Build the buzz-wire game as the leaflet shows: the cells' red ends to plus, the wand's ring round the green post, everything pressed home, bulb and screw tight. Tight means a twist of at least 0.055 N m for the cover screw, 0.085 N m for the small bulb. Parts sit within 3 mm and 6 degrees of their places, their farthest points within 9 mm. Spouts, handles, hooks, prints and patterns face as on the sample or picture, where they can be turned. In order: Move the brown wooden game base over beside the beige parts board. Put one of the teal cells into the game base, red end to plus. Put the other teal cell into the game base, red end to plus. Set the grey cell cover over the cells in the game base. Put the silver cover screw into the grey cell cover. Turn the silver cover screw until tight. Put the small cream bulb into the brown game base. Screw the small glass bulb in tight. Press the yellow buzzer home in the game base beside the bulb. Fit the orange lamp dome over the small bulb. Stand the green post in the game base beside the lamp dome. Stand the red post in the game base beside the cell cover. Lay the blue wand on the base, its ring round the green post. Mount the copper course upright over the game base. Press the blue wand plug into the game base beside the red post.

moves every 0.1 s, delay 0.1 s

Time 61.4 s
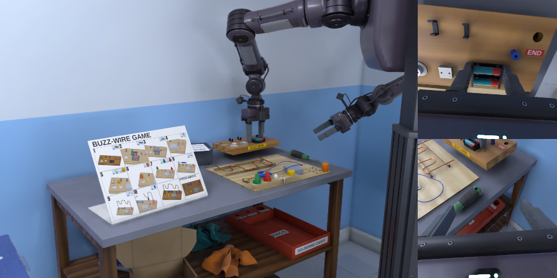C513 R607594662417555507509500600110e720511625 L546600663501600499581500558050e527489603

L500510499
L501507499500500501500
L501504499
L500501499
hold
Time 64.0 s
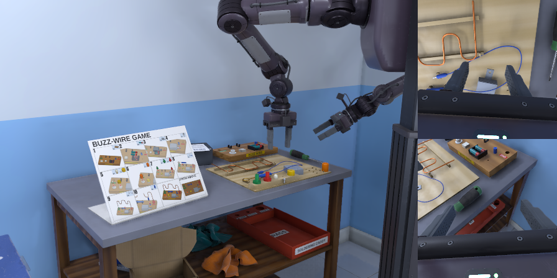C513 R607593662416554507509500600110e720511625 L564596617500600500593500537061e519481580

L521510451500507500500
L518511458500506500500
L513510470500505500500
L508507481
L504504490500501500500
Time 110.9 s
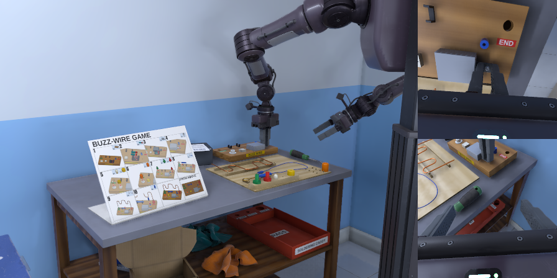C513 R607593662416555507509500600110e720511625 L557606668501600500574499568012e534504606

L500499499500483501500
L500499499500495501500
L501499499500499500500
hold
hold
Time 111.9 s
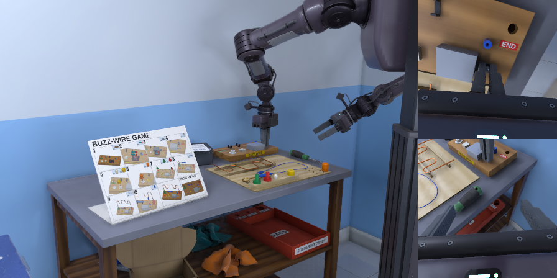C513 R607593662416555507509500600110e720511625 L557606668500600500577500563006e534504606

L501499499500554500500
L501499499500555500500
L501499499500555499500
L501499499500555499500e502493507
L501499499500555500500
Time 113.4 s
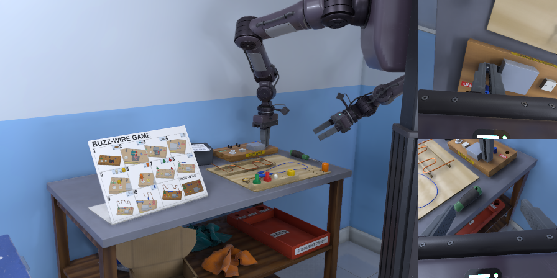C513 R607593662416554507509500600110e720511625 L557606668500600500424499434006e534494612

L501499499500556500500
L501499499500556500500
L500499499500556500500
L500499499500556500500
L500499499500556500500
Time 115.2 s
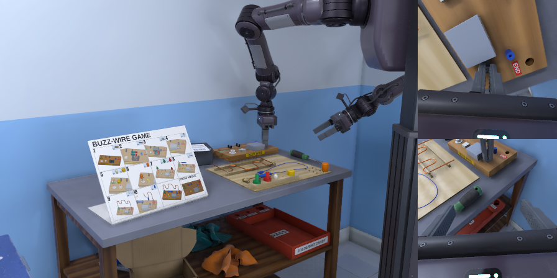C513 R607593662416555507509500600110e720511625 L557606668500600500492500600006e536485617

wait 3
L501499499501501500500
L501499499501505500500
L501499499500510500500
L501499499500512500500
L501499499500512500500
L501499499500508500500
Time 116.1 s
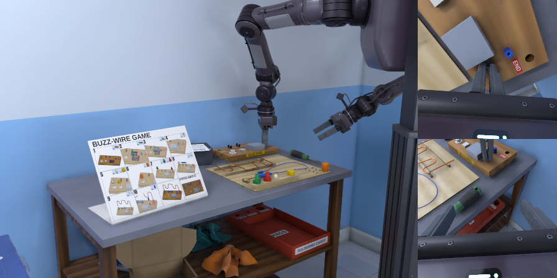C513 R607593662416555507509500600110e720511625 L557606668500600500503500600006e536485617

hold
hold
L501499499500501500510
L501499499500500500507
hold
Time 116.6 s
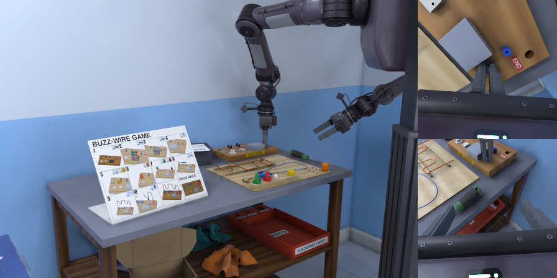C513 R607593662416555507509500600110e720511625 L557606668501600500510500599006e536485618

hold
hold
hold
hold
hold
L500495499
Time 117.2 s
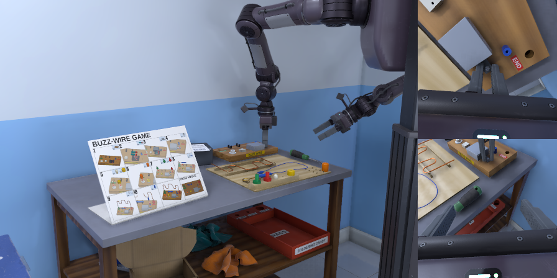C513 R607593662416555507509500600110e720511625 L557606668501600500510500600013e537485618

L501490498500499500510
L508488493500490500500
L515488486500480501500
L516489475500471501500
L514491465500465500500
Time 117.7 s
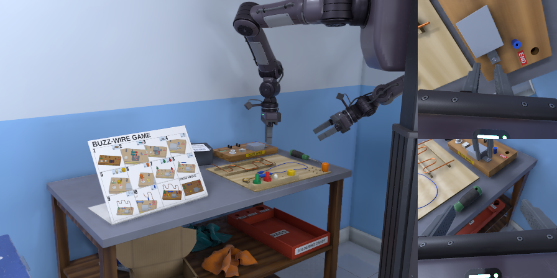C513 R607593662416554507509500600110e720511625 L561602664500600500489500599023e534483615

L510493459501462500500
L507494457500462500500e485498476
L504496458500462500500e487499476
L503497459500462500500e488498476
L502498457500462500500e488500472
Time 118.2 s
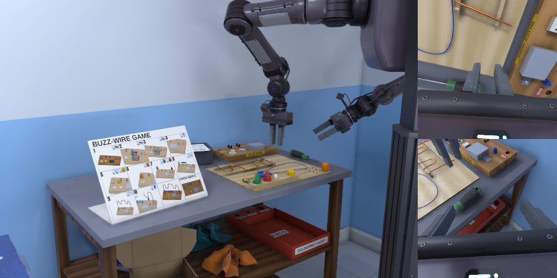C513 R607593662416555507509500600110e720511625 L565599642500600500426499568023e525483601

L501498457500462500500e489499472
L499499456500462500500
L499499458500462500500
L497500457499462500500
L497500458500462500500
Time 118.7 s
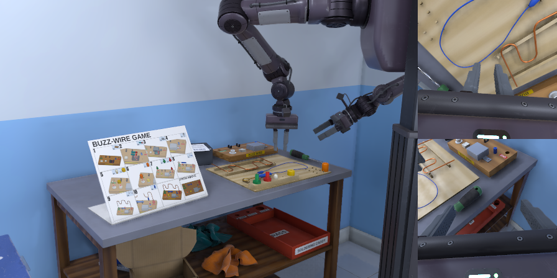C513 R607593662416554507509500600110e720511625 L564598619500600500400500502023e519481584

L496501457500462500500
L495501457500462500500
L494502458500462500500
L492502459500462500500e501484477
L491503459500462500500e502481483
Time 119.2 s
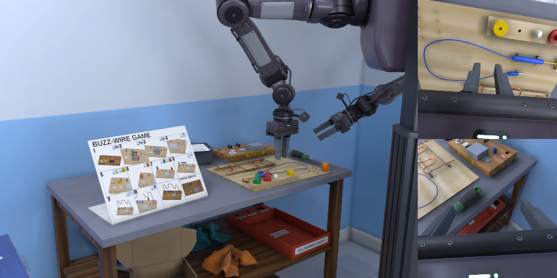C513 R607593662416555507509500600110e720511625 L561599596500600500425500434023e518477566

L490504459500463500500e502481485
L489504463500466500500e502483490
L489504468500470500500e502487497
L491504476500477500500e501491501
L494502486500485500500
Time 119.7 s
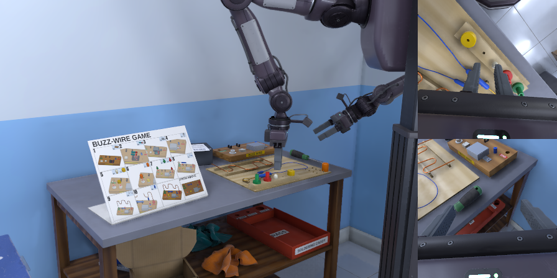C513 R607594662416555507509500600110e719511625 L555602576500600499479499402023e519467559

L497501493500493500500
L500500497
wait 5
L501500499
hold
hold
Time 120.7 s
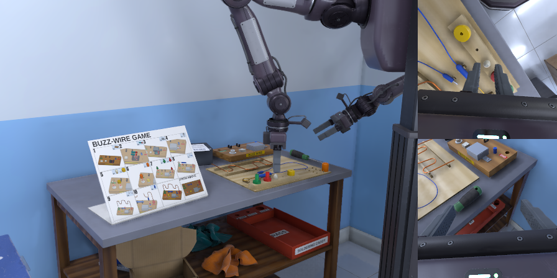C513 R607593662416555507509500600110e719511625 L554602574500600499489499401023e519466559

hold
L500505500
L500510500
L501511500e498512516
L501510499e498510515
L501507499
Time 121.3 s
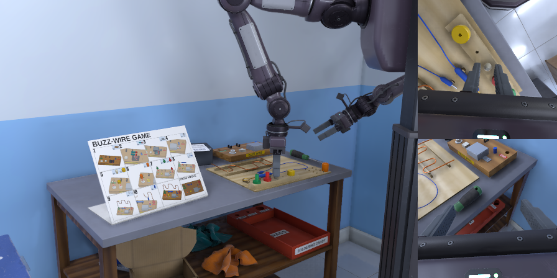C513 R607593662417555507509500600110e719511625 L554607574500600499489499401023e518469563

L501504499
hold
L500500499
L500500499501499500487
hold
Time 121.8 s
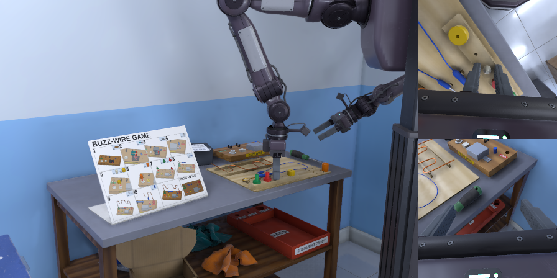C513 R607593662416555507509500600110e719511625 L554608574500600500489500401023e518471566

L501499499500500500500
hold
hold
hold
L501493499500500501497
L500487501500499501500
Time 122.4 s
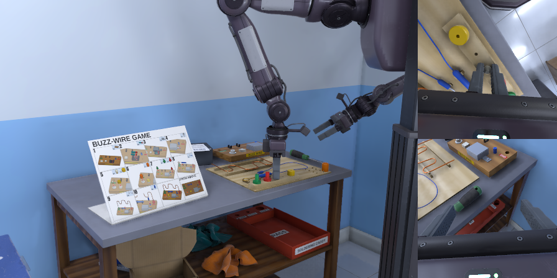C513 R607593662416555507509500600110e719511625 L554608574500600500489500401012e518471566

L495486512500491500500
L489488525500481500500
L484489536500473500500
L481489544500468500500
L480490547500465500500
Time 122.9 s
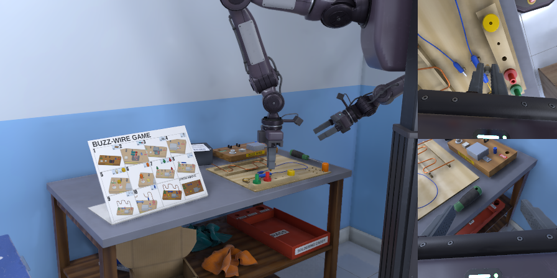C513 R607593662416554507509500600110e719511625 L549602584500600500515500401012e518467561

L480492547500465500500
L480494547500466500500
L480496547500466501500
L480497547500465501500
L480499547500465500500
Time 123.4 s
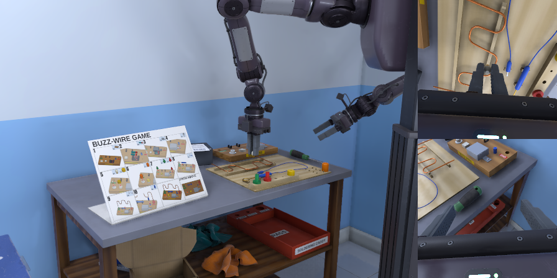C513 R607593662416555507509500600110e719511625 L538598611500600500572500431012e518472566

L480501547500466500500
L480502547501466501500
L483503541501469501500
L486503535500474500500
L489503525500481500500
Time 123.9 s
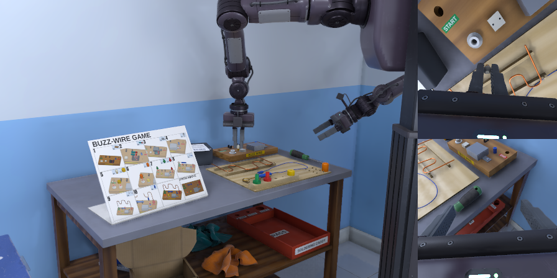C513 R607594662417555507509500600110e719511625 L527599636500600500599500487012e519481580

L493502516501487501500
L497501507
L499499501500499500500
L500499499
hold
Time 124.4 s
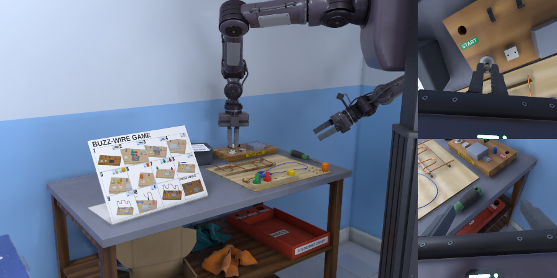C513 R607593662416555507509500600110e720511625 L523601645500600500600500509012e520484587

hold
L501500499
L501502499
L501503499
L501503499
hold
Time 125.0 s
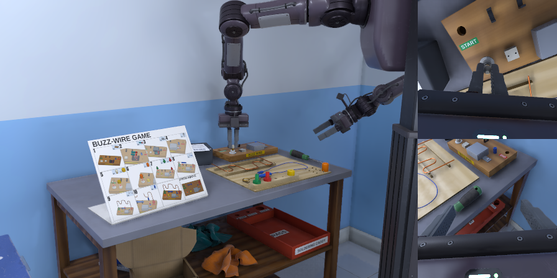C513 R607593662416555507509500600110e720511625 L523602645500600500600500508012e520485587

hold
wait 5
L501500499
L501501499500502500500
L501501499500513500500
L501500499501526500500
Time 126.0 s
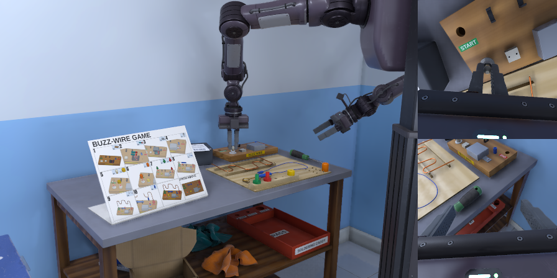C513 R607593662416555507509500600110e720511625 L523603645500600500600500504012e521485588

L501500499501540500500
L501500499500550500500
L501500499500555500500
L501500499500556500500e501498506
L501500499500556500500
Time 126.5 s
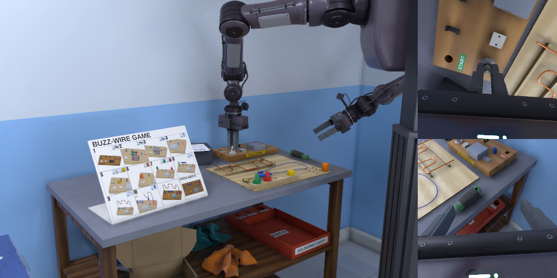C513 R607593662416555507509500600110e719511625 L523603645500600500569500428012e520485588

L501500499500556500500
L501500499500556500500
L501500499500556500500
L501500499500555500500
L501500499500556500500
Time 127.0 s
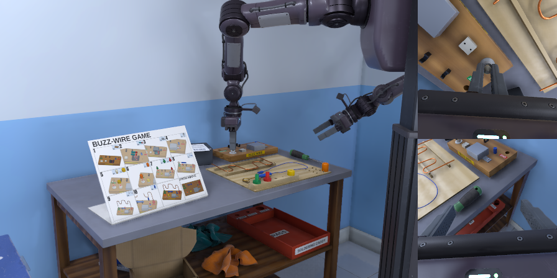C513 R607593662416555507509500600110e720511625 L523603645500600500470500404012e521484589

L501500499500556500500
L501499499500555500500
L501499499500555500500
L501499499500556500500e501497505
L501499499500556499500
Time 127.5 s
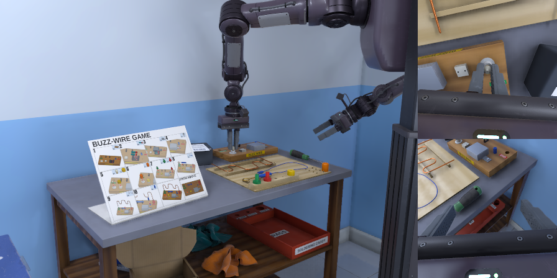C513 R607593662416555507509500600110e720511625 L523603645500600499402500479012e521484589

L501499499500556499500
L501499499501556500500
L501499499501555500500
L501499499500555500500
L501498499500554500500
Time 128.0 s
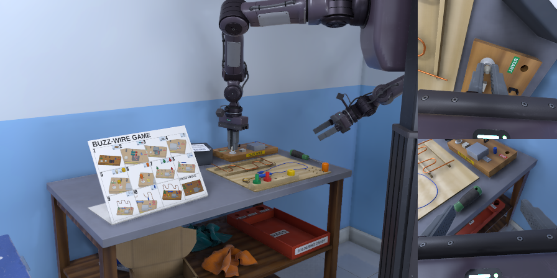C513 R607593662416555507509500600110e720511625 L523603645500600500433500575012e521483589

L501498499500544500500
L501498499500531500511
L501498499500517500500
hold
L501498499500501500500
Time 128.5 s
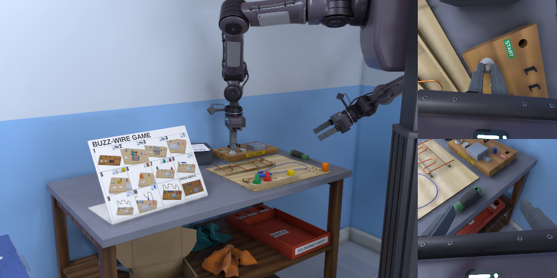C513 R607593662416555507509500600110e720511625 L523603645500600500488500599019e521483589

L500499499500498500500
L500499500500487500500
L501499500500474500500
L501499499500460500500e501499505
L500499498500449500500
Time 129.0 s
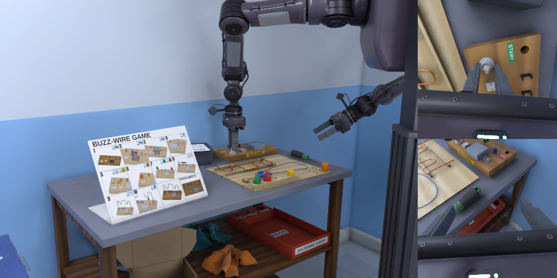C513 R607593662416555507509500600110e720511625 L523603645500600500461500592023e521483589

L501498499500445501500
L501499498500444501500
L501499499500444500500
L500499499500444500500
L501499499500445500500
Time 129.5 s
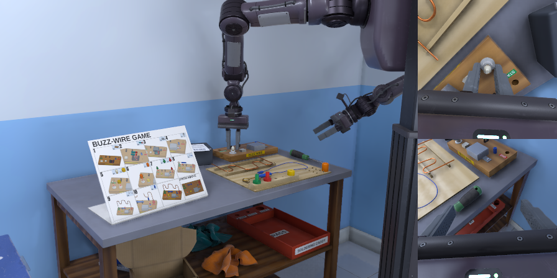C513 R607593662416555507509500600110e720511625 L523603645500600500401500513023e521483589

L501499499500445500500
L501499499500444501500
L500499499500444501500
L501499499501445500500
L501499499500445500500e501500504
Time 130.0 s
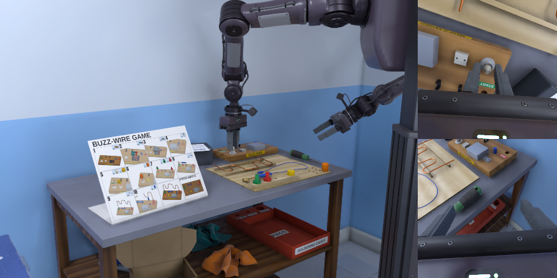C513 R607593662416555507509500600110e720511625 L523603645500600500440500420023e521484589

L501499499500444500500
L501498500500444500500
L501499498500445500500
L501499499500445501500
L501499499500444500500
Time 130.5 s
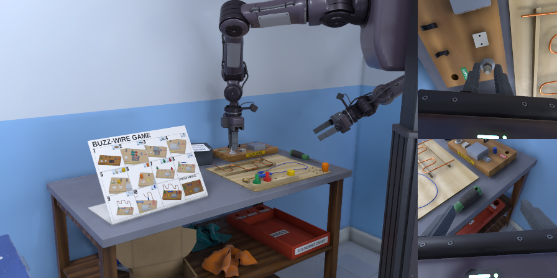C513 R607593662416555507509500600110e719511625 L523603645500600500540500408023e521484588

L501499499500444500500
L500499499500444500500
L500499500500444500500
L500499499500445500500
L501499499500447500500e501500505
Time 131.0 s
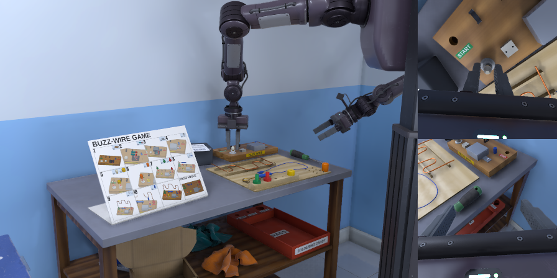C513 R607593662416555507509500600110e719511625 L523603645500600500599500490023e521485588

L501498499500456500500
L501498500500469500487
L501499498500483500500
hold
hold
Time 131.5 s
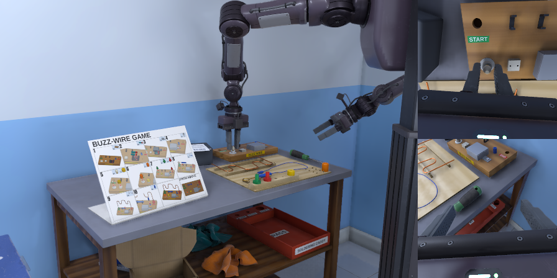C513 R607593662416555507509500600110e719511625 L523603645500600500588500548023e521485588

hold
hold
hold
hold
L501499499500513501500
L501500499500527501500
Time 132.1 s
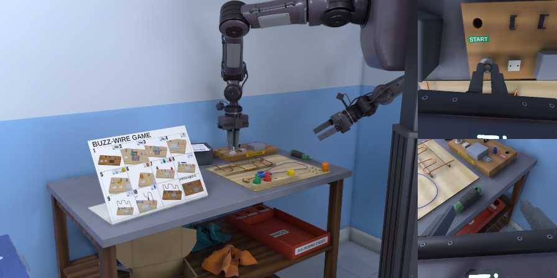C513 R607593662416555507509500600110e719511625 L523603645500600500589500546012e520485588

L501500499500540500500
L501500499500550500500
L501500499500555500500
L501500499500556500500
L501500499500556500500
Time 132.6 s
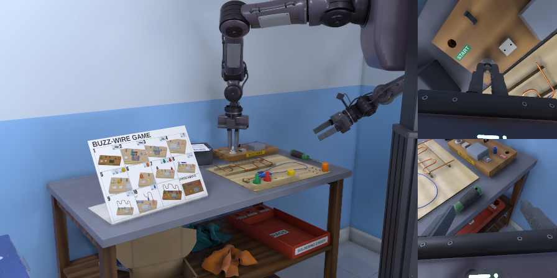C513 R607593662416555507509500600110e719511625 L523603645500600500592500462012e521485588

L501500499500556500500
L501500499500556500500
L501500499500556500500
L501500499500556500500
L501500499500555500500e501498506
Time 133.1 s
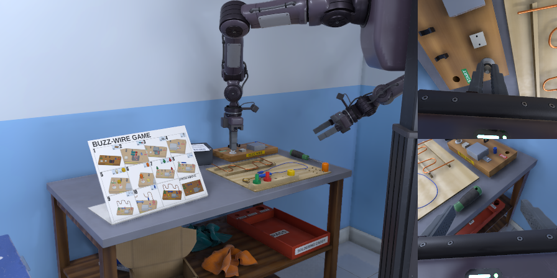C513 R607593662416555507509500600110e719511625 L523603645500600500512500401012e521485588

L501500499500555500500
L501500499500556500500
L501500499500556500500
L501500499500556499500
L501500499500556499500
